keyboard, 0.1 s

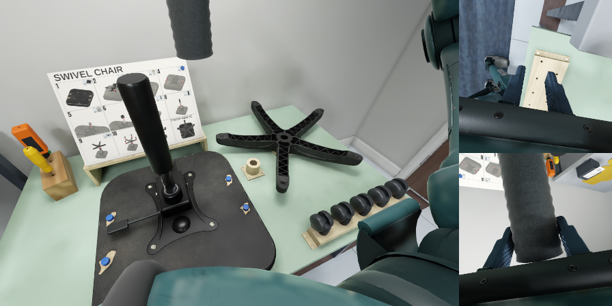R -62 -32 337, -76 54 36, -41 2 -91, 59. L -501 429 -107, 0 100 0, -38 0 92, 30. Base. Head -22 44. Camera 589, 0 69 72, 100 0 0

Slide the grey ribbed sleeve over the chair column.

R> a22 f1 s7 q1 x2
